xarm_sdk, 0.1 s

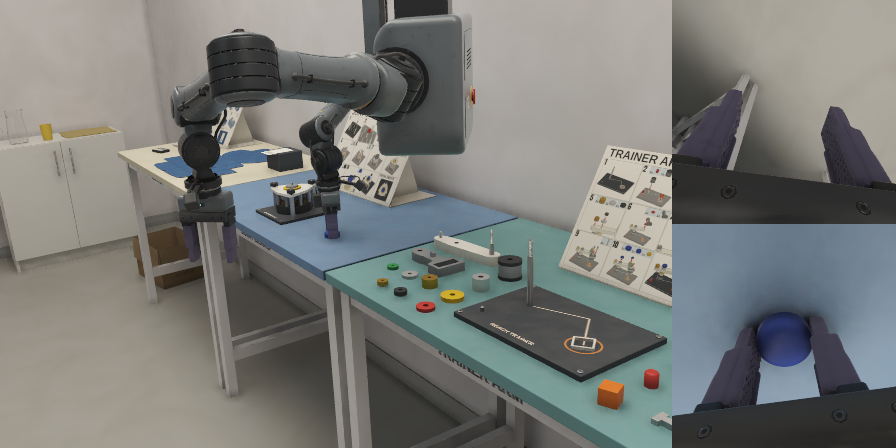R 314 -278 14, 0 0 -100, -35 94 0, 43. L 379 340 172, 0 0 -100, 100 -1 0, 67. Base. Camera -188 1470 601, 26 -92 -30, -97 -25 -7
right.set_servo_cartesian([314.0, -278.3, 14.4, -179.8, 0.0, -159.4])
right.set_gripper_position(385)
left.set_servo_cartesian([379.4, 340.3, 172.4, 180.0, 0.1, 89.6])
left.set_gripper_position(608)
base.move(0.0, 0.0, 0.0)

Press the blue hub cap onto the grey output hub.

right.set_servo_cartesian([313.9, -278.2, 14.4, -179.8, 0.0, -159.4])
right.set_gripper_position(293)
